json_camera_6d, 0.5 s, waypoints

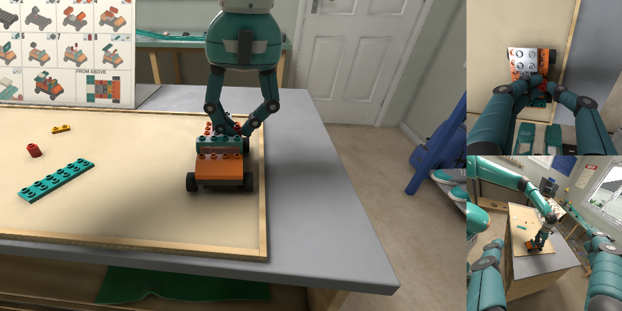R 257 -178 -39, -82 -12 57, 40 -82 41, 126, tips 0 -75 146, 12 74 147, -12 74 147. L 9 -42 334, -3 79 61, 100 4 1, 4, tips 0 11 145, 12 -10 146, -12 -9 146. Base. Head 5 35. Camera 240, 0 -81 -58
{"right": {"position": [0.257, -0.178, -0.039], "rotation": [-0.416, -0.562, -0.715, 0.402, -0.819, 0.410], "gripper": 0.126, "thumb": [0.000, -0.075, 0.146], "index": [0.012, 0.074, 0.147], "middle": [-0.012, 0.074, 0.147]}, "left": {"position": [0.009, -0.042, 0.334], "rotation": [0.016, -0.611, 0.792, 0.999, 0.036, 0.007], "gripper": 0.004, "thumb": [0.000, 0.011, 0.145], "index": [0.012, -0.010, 0.146], "middle": [-0.012, -0.009, 0.146]}, "base": [0.000, 0.000, 0.000], "head": [0.090, 0.619]}

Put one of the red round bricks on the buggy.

{"right": {"position": [0.257, -0.178, -0.039], "rotation": [-0.416, -0.562, -0.715, 0.402, -0.819, 0.410], "gripper": 0.126, "thumb": [0.000, -0.075, 0.146], "index": [0.012, 0.074, 0.147], "middle": [-0.012, 0.074, 0.147]}, "left": {"position": [0.009, -0.039, 0.336], "rotation": [0.017, -0.609, 0.793, 0.999, 0.037, 0.007], "gripper": 0.000, "thumb": [0.000, 0.001, 0.141], "index": [0.012, 0.000, 0.142], "middle": [-0.012, -0.002, 0.143]}, "base": [0.000, 0.000, 0.000], "head": [0.090, 0.619]}
